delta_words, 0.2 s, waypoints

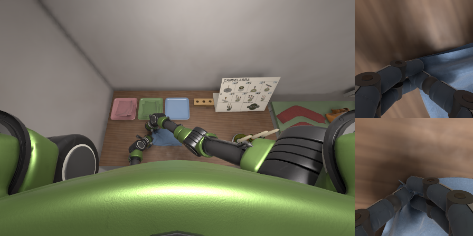R -189 998 290, 1 100 6, 97 -2 25, 0, tips 0 -9 144, 12 1 146, -12 2 145. L -216 998 176, -5 100 1, 51 1 86, 0, tips 0 3 143, 12 2 144, -12 -1 146. Base. Head 0 69. Camera 1032, 0 93 36, 100 0 0

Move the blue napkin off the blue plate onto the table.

R left 5 down 1 tipaway 0t500530480i500474484m500478486 L left 5 down 1 tipaway 0 open 1t500473481i500518488m500525485 B500544500
